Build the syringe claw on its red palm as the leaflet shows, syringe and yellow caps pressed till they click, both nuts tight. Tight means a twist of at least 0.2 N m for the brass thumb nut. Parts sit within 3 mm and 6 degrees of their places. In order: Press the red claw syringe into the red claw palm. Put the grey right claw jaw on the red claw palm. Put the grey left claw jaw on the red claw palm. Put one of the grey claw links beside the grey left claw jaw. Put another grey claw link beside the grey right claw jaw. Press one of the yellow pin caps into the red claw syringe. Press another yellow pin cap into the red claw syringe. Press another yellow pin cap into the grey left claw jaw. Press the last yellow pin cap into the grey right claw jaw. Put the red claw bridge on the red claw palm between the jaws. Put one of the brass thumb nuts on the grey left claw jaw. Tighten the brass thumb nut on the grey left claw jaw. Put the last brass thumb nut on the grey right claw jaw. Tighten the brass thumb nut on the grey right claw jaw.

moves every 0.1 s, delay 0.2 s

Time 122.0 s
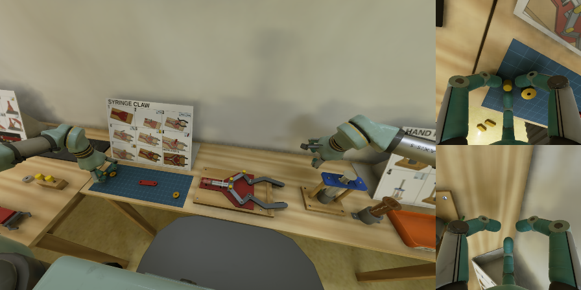C545 R601620347515589542554457572029t500478633i519511632m481511633e632557265 L367649341500600500569500573026t500521633i518489633m482489632e363562276

Lt500494500m504503500
Li495503500
Lt500496500i495503500m504503500
Lt500496500i495503500m504502500
Lt500496500i495503499m504502500
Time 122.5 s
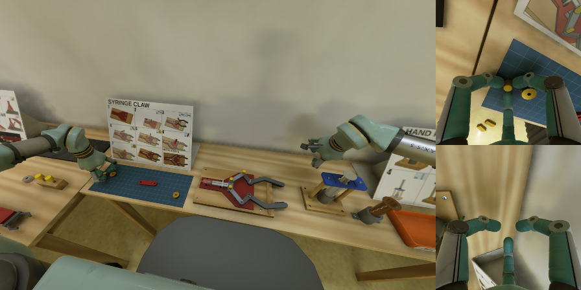C545 R601620347515589542554457572029t500478633i519511632m481511633e632557265 L367649341500600500569500573016t500515633i514492633m486492632e363562276

Lt500501500i499501499m501500500
Lt500494495i490506492m510506493
Lt500487489i481511482m518511483
Lt500482485i476513476m523513476
